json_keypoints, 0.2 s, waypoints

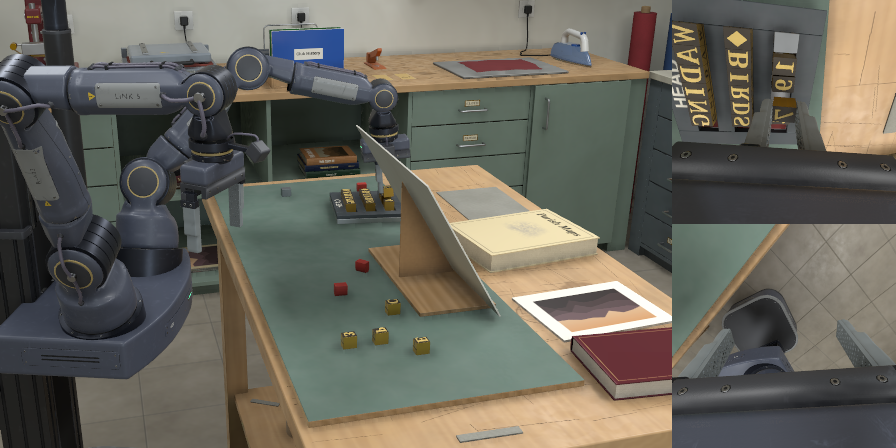R 341 -349 1094, -1 0 -100, -35 -94 0, 110. L 593 372 936, 9 2 -100, 98 20 9, 23. Base. Camera 636 -1588 1587, -8 93 -36, 100 9 0
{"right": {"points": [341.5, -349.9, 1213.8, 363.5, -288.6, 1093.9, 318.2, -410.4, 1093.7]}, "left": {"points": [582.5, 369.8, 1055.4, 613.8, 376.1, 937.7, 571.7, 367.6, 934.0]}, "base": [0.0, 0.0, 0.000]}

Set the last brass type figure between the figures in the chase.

{"right": {"points": [341.7, -350.0, 1213.6, 363.3, -288.5, 1093.8, 319.1, -410.7, 1093.5]}, "left": {"points": [579.6, 368.4, 1035.4, 599.8, 372.7, 916.8, 580.1, 368.9, 915.0]}, "base": [-0.3, 0.6, 0.001]}
